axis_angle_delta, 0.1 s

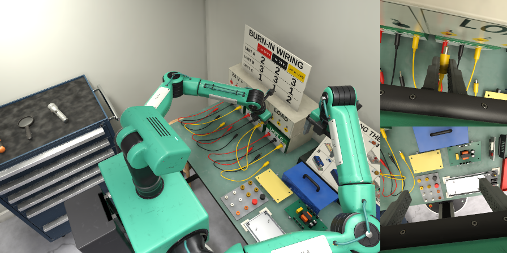R 645 -95 1215, 0 0 -100, 0 -100 0, 110. L 724 243 971, 40 1 -92, 1 -100 0, 14. Base. Camera 1 -417 2004, 29 60 -75, 86 -50 -7

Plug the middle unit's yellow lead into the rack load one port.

right position: 0.0 0.0 0.1; rotation: 0.56 -0.82 -0.06 0.1
left position: 0.0 0.1 0.0; rotation: 0.12 -0.73 0.67 0.1; gripper: 0.8
base: 0.0 0.0 0.0
